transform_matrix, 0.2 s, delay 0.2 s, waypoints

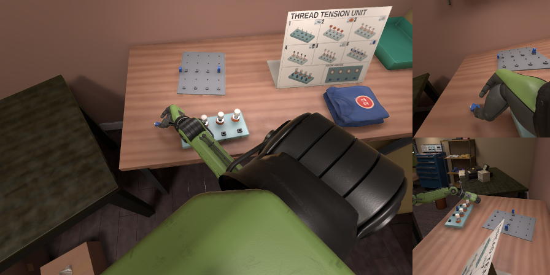R 538 -174 35, 52 49 -70, 68 -73 0, 15, tips 15 26 124, 15 68 125, 6 44 74, -10 40 66. Base. Head -40 62. Camera 99 -40 680, 36 -30 -88, -64 -77 0
matrix: 0.511 0.682 0.523 0.538 0.477 -0.731 0.488 -0.174 0.715 0.000 -0.699 0.035; gripper: 0.015; thumb: 0.015 0.026 0.124; index: 0.015 0.068 0.125; middle: 0.006 0.044 0.074; ring: -0.010 0.040 0.066
base: 0.000 0.000 0.000
head: -0.698 1.082

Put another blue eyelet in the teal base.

matrix: 0.510 0.690 0.514 0.542 0.490 -0.724 0.485 -0.186 0.707 0.004 -0.707 0.025; thumb: 0.015 0.025 0.124
head: -0.683 1.082
